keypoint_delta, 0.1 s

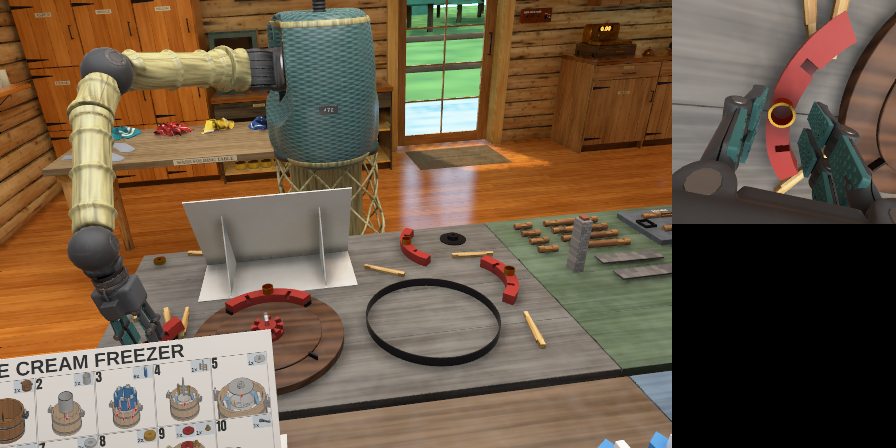R -440 630 809, 16 98 8, 99 -16 -3, 44. Base. Camera 696, -2 43 90, 100 5 0

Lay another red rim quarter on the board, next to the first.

R501504501500501500500501500 B500500500
